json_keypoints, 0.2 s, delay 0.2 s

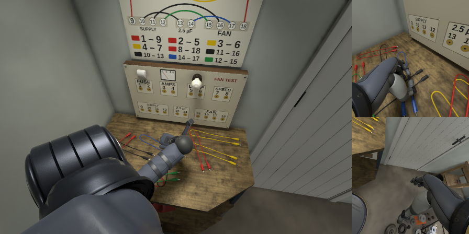R 360 -193 160, -14 -6 -99, 98 10 -14, 96, tips 15 -12 123, 21 106 124, 4 106 125, -13 107 122, -28 104 102. L 398 433 54, 39 16 -91, 38 -92 1, 6, tips 18 -32 106, 18 -62 108, 6 -43 74, -10 -40 66, -22 -39 59. Base. Head 49 46. Camera 103 61 728, 46 53 -72, 76 -65 0
{"right": {"points": [376.7, -185.8, 278.3, 303.1, -198.6, 167.9, 417.4, -186.9, 151.3], "thumb": [15.0, -12.1, 123.1], "index": [21.1, 105.7, 124.2], "middle": [4.0, 106.3, 125.3], "ring": [-12.5, 106.7, 121.6], "little": [-28.1, 104.4, 102.2]}, "left": {"points": [350.8, 414.0, 162.4, 403.1, 420.8, 53.8, 393.2, 444.7, 53.6], "thumb": [17.8, -31.9, 106.1], "index": [18.3, -62.1, 107.9], "middle": [6.3, -43.4, 74.3], "ring": [-10.1, -40.0, 65.8], "little": [-21.6, -39.4, 59.4]}, "base": [0.0, 0.0, 0.000], "head": [0.860, 0.799]}

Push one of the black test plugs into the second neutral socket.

{"right": {"points": [376.9, -185.8, 278.5, 303.3, -198.6, 168.1, 417.5, -186.9, 151.6], "thumb": [14.9, -12.0, 123.1], "ring": [-12.6, 106.7, 121.6]}, "left": {"points": [357.0, 425.5, 138.9, 410.7, 446.8, 32.9, 395.5, 468.5, 32.8], "thumb": [17.4, -31.4, 105.7], "index": [18.2, -62.7, 108.1], "middle": [6.3, -43.2, 74.1], "ring": [-10.1, -40.0, 65.9], "little": [-21.3, -39.4, 59.5]}, "base": [0.3, 0.0, 0.000], "head": [0.857, 0.798]}
